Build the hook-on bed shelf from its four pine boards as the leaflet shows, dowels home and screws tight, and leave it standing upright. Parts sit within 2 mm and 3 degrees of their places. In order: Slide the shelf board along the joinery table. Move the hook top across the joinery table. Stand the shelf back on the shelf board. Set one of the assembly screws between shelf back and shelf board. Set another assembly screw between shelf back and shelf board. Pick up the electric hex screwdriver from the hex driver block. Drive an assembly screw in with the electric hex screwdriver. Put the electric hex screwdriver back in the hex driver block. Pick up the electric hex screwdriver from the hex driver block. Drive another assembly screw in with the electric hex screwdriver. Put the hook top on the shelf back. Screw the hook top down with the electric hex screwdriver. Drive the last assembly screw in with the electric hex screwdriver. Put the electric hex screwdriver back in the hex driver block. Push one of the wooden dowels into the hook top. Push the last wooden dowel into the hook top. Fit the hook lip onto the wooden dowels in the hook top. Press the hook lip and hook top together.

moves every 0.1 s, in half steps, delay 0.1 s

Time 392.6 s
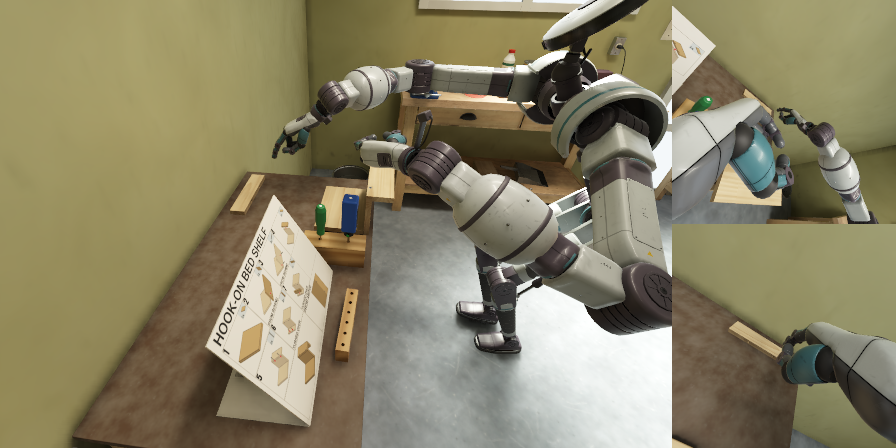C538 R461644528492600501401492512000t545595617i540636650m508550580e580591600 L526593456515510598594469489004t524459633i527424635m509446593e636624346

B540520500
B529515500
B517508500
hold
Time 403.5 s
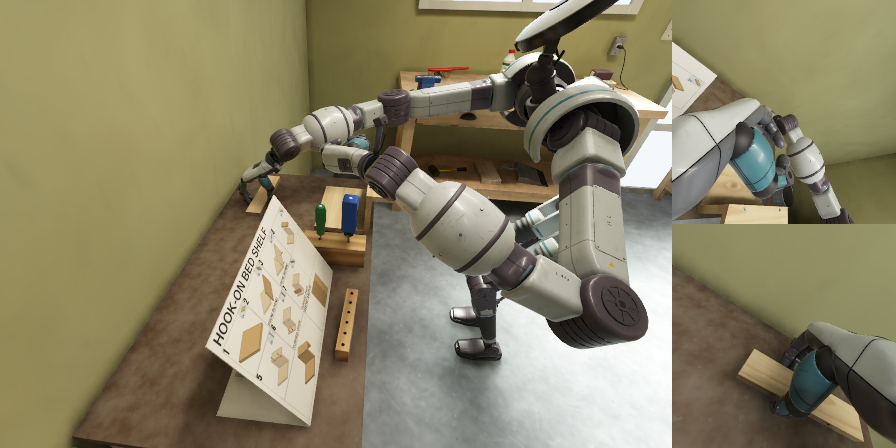C538 R428678505500600500401500515054t521518653i530592655m506593655e554608558 L506593450515510598594469489004t524459633i527424635m509446593e615624340

Rt500502500i500499500m500499500
Rt501519497i499488497m500493498
Rt503537492i499478494m500487497
Rt505549485i499469490m500484495
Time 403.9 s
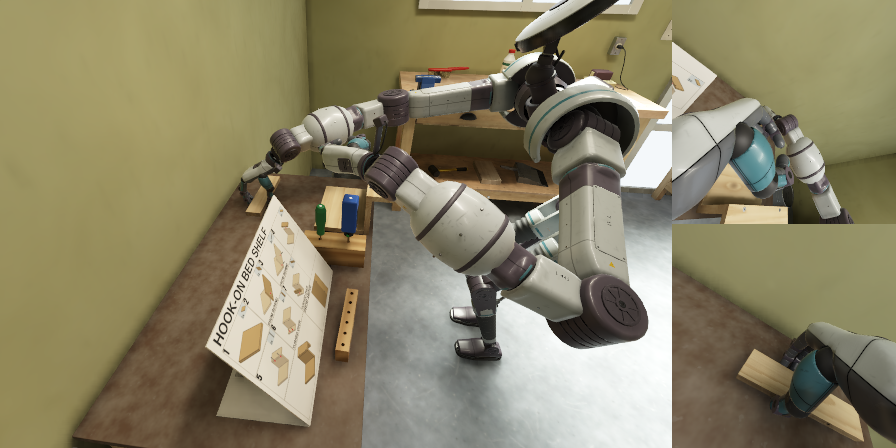C538 R428678505500600499401500516050t521519653i530590655m506591654e554609559 L506593450515510598594469489004t524459633i527424635m509446593e615624340

hold
Rt505549485i500468490m501484496
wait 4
Lt500504505i499495507m499500505
Lt500518516i498478517m499498524
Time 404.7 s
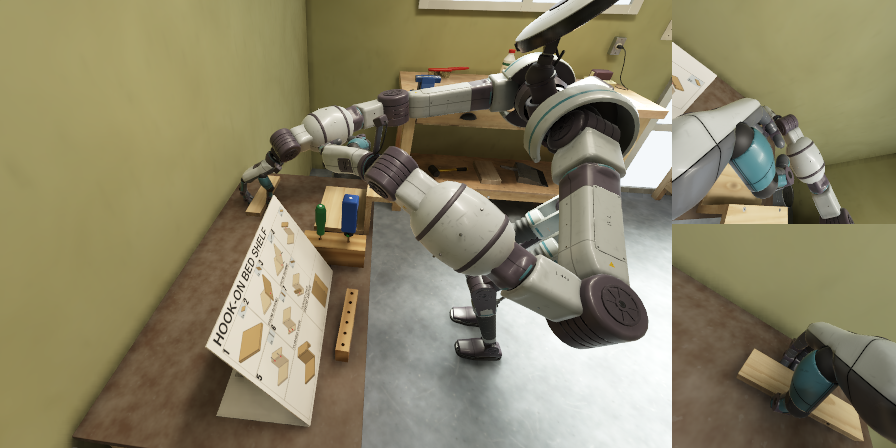C538 R428678505500600500401500516048t522521653i530589654m506590654e554609559 L506593450515510598594469489004t524459633i527424635m509446593e615624340

Lt501534520i500459519m497473550
Lt500545514i503458511m498433554
Lt500534505i505474502m498435536
Lt497520499i504486498m500453512
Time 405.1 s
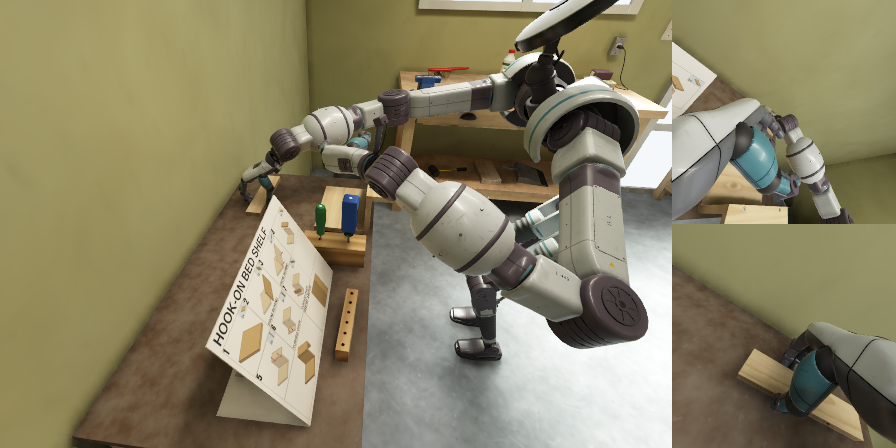C538 R428678505500600500401500516048t522521653i530589654m506590654e554608558 L506593450515510598594469489069t525492654i526384656m506421643e615624340

Lt497509497m500479500
Lt498504499m500490499
hold
Lt500501500
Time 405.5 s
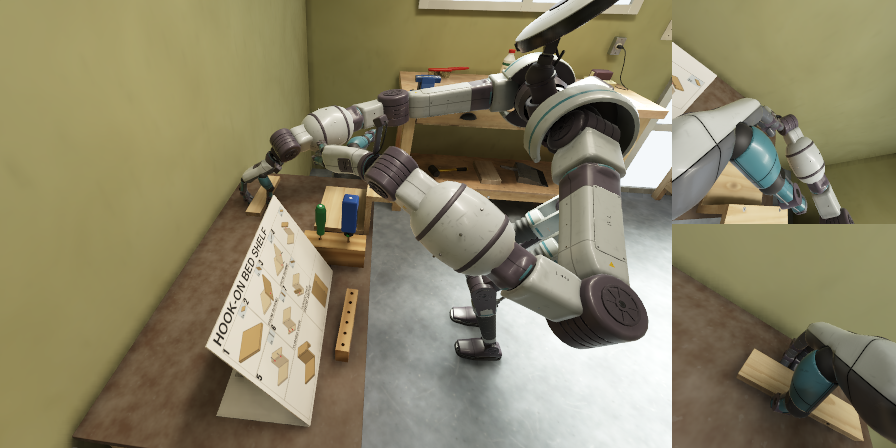C538 R428678505500600500401500516048t522521653i530589654m506590654e554608558 L506593450515510598594469489119t522513652i530371654m505371655e615624340

hold
Lt500494501i500502500m500502500
R500500500 Lt500490502i500506501m500505500
R500494500 Lt500489501i500508500m500509500
R498478502 Lt499490500i500507499m500510500
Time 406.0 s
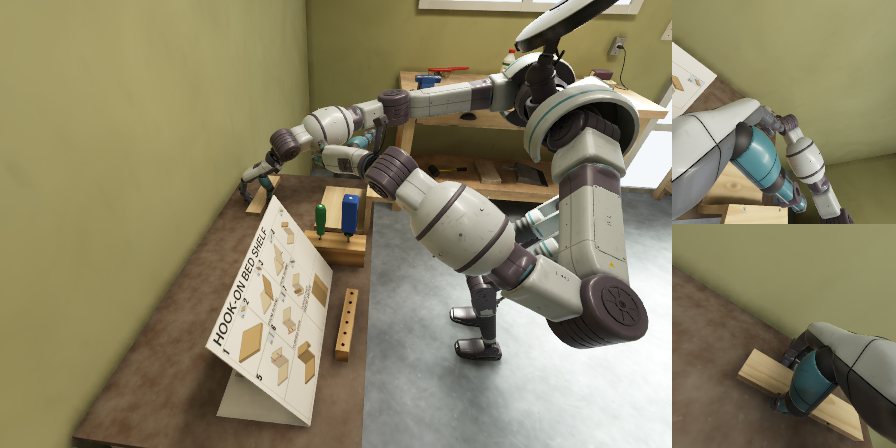C538 R428678505500600500401500516048t521521653i530589654m506590654e554608559 L506593450515510598594469489113t522508653i530377656m505372654e615624340

R500458502e495474510 Lt499490500m500511500
R504432502502496500500e496460520 Lt500490500i500505499m500511500
R510414501504492500500e496452528 Lt500489500i500507500m500511500
R521414506508480497500e500454542 Lt500489500i500509500m500511500
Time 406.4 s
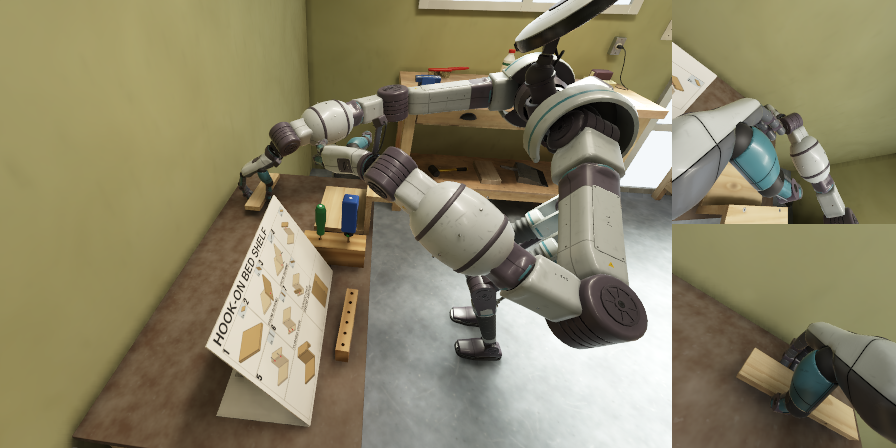C538 R429670505500600500401500515048t521521653i530589654m506590655e553604561 L506593450515510598594469489090t521496653i529385655m506385654e615624340

R533424511512470495500e505458556 Lt500490500i500511500m500511500
R537436515512466495500e507464560 Lt500491500i500511500m500511500
R537438515511464493500 Lt500491500i500511500m500511500
R539440513513464493500 Lt500492500i500511500m500506500
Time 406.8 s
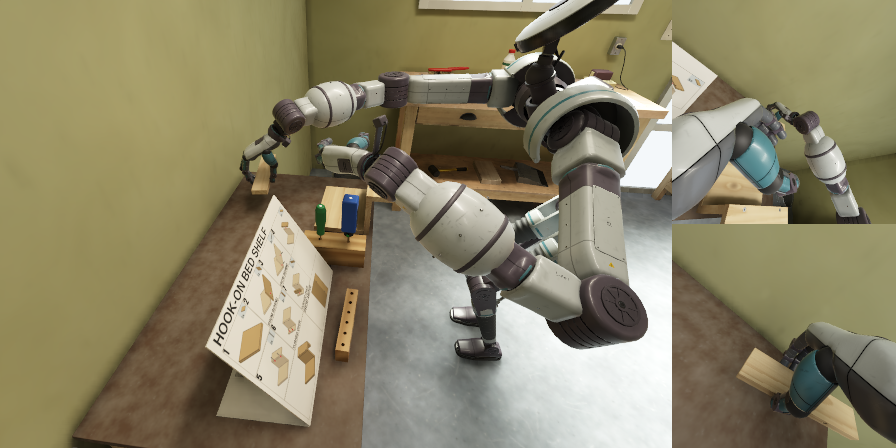C538 R435654507501600507400501496048t521521653i530589654m506590655e554595572 L506593450515510598594469489064t521483653i529398655m506399654e616624340

R539440511514464495500 Lt500499500i500505500m500505500
R539440511514464497500 Lt500498500i500505500m500504500
R537440513514464497500 Lt500498500m500501500
R537444513514464499500e511466537 Lt501482497i500513498m500505499
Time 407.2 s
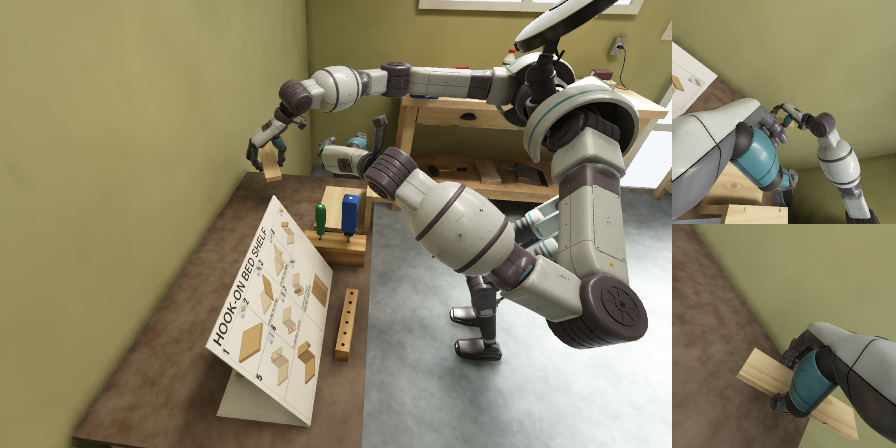C538 R443641510500598517405505470048t521521653i530589654m506590655e556589582 L506593450515510598594469489050t521478654i529407655m506407654e616624340

R537444513512464499500e513464539 Lt500499500i500501500m500501500
R539442513512464499500 Lt500502500
R539444513514464499500
R537444511514464501500
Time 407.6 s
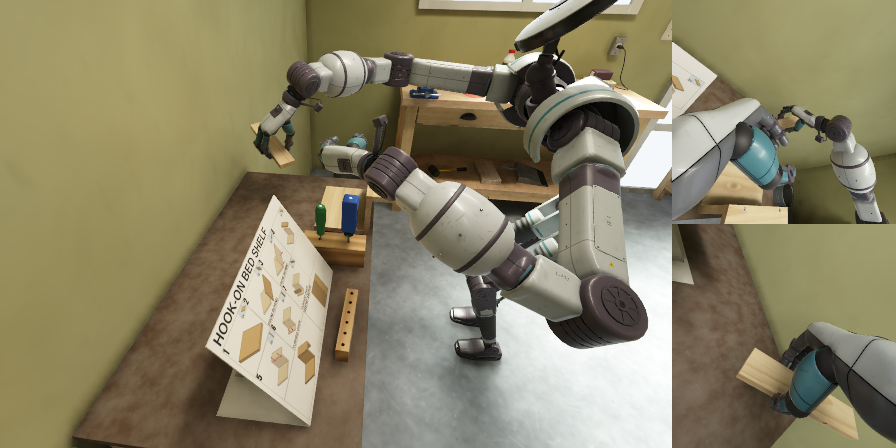C538 R450629513494596526416509447048t521521653i530589654m506590655e559582591 L506593450515510598594469489041t521472653i529412654m506410654e616624340

R537446511514466501500
R537446513514466503500 L493496509500502498500
R537446513514464503500e517470531 L484492520497502494500
R535450511514466503500e516470527 L469488535495504488500e433524538
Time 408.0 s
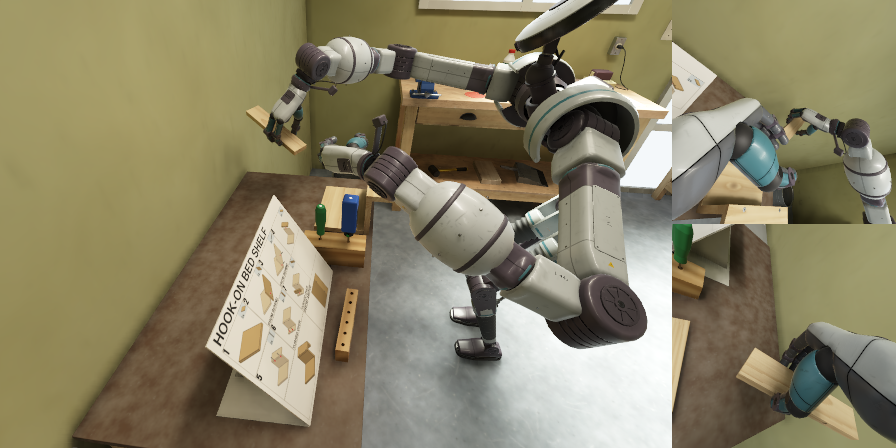C538 R458618516484593533432514428048t521521653i530589654m506590655e562577598 L506592451516510598594468488045t521475653i529410655m506409654e614625340

R533450513512468505500e516474525 L456484548495506486500e405544565
R531452511512468505500e516476525 L441478563492508483500e378552593
R531454513514468505500 L432474574490508479500e362544617
R535452513514468505500 L429470581490508477500e364514617
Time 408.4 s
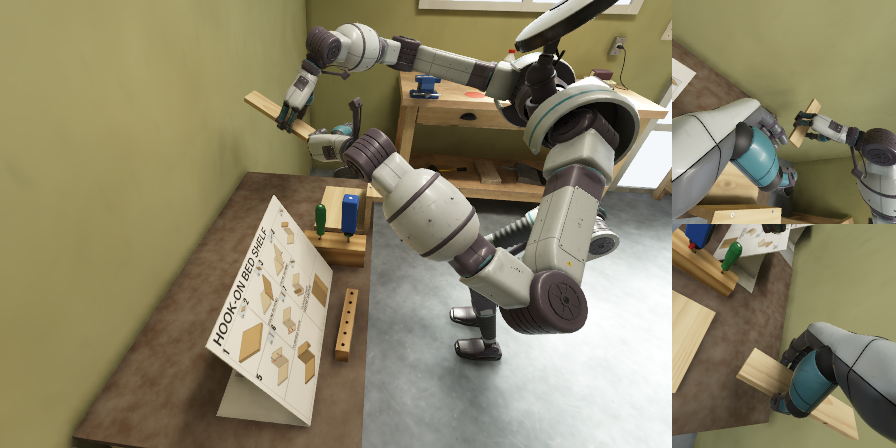C538 R466606519470588537453520414048t521521653i530589654m506590655e566570605 L495588462522512597589457485045t521475653i529410655m506409654e588635360

R537450515514466505500 L427470583490508477500e377476603
R537448513515466507500 L427468583490508477500
R537448513515466509500 L427468583490508477500
R537452513515468509500 L427470581488508477500
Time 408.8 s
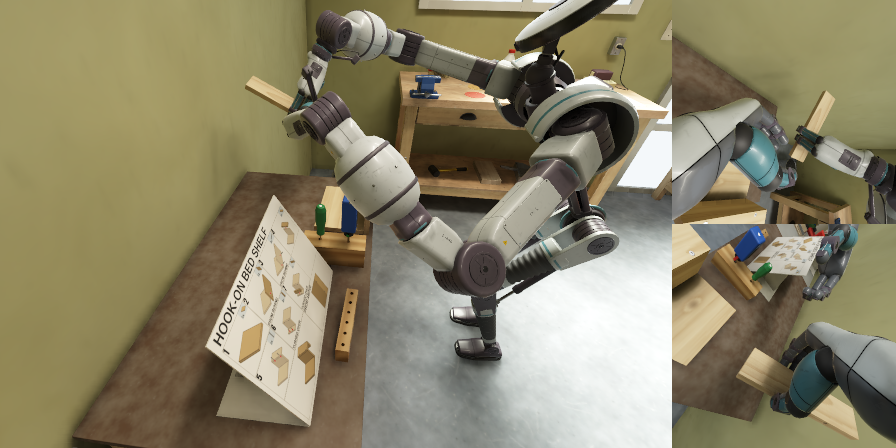C538 R472596521458583537472527408048t521521653i530589654m506590655e569566610 L482583477530514594580442483045t521475653i529410655m506409654e569630376

R533452513515468509500 L427470581488508477500
R531456513515470507500 L432472576490508479500
R529462511512472505500 L440478568492506481500
R521470508510480505500 L454484548495502484500
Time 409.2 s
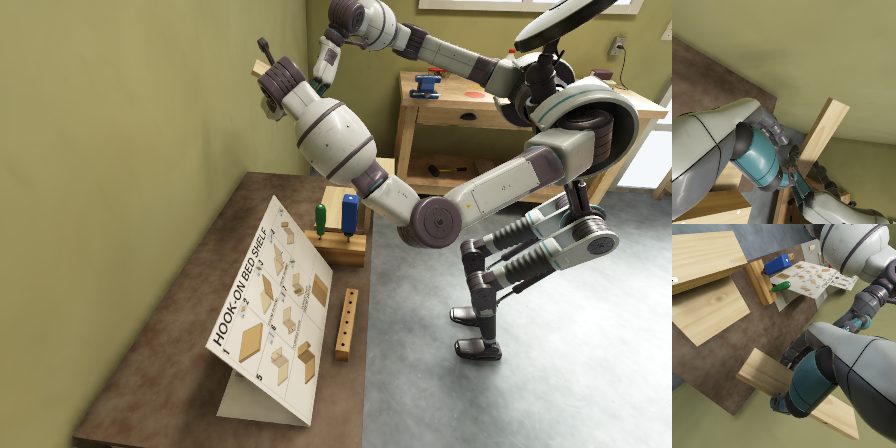C538 R479586524444576534492536407048t521521653i530589654m506590655e573563615 L467577493540514591567428482045t521475653i529410655m506409654e550616398

R514480505506488503500 L470490529495500490500
R508490499e507490505 L485494511
R502496498500498500500 L494498503
hold
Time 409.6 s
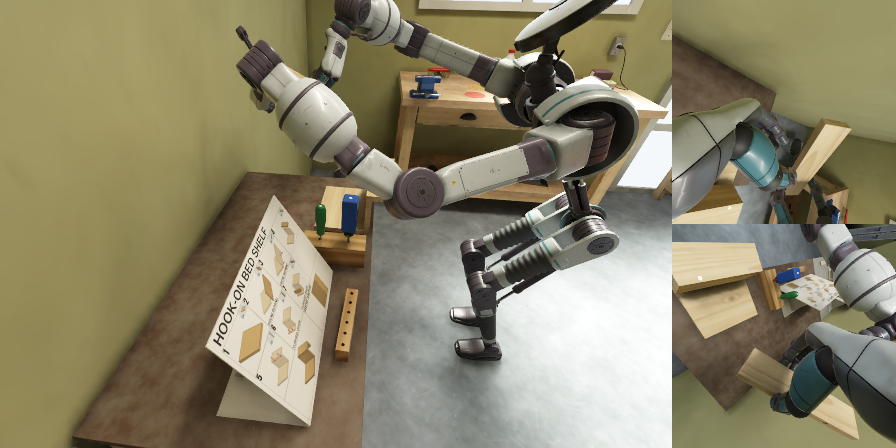C538 R482582525439573531501540408048t521521653i530589654m506590655e575561617 L460574501543514589561422483045t521475653i529410655m506409654e544607409

R500500500 L500502498500500500500
hold
L500500500
hold
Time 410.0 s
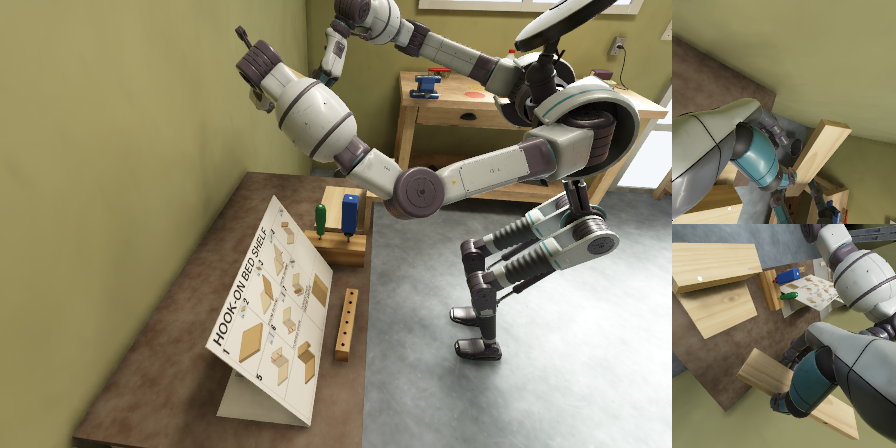C538 R482581525439573531502540408048t521521653i530589654m506590655e575561617 L460574501542514590561422483045t521475653i529410655m506409654e544607409

Rt505548484m500483494 L500500502t500498500i500503500m500502500
L503502508t500495500i500505500m500505500
L506504518502502498500
L511508531502502496500t500498500i500502500m500501500
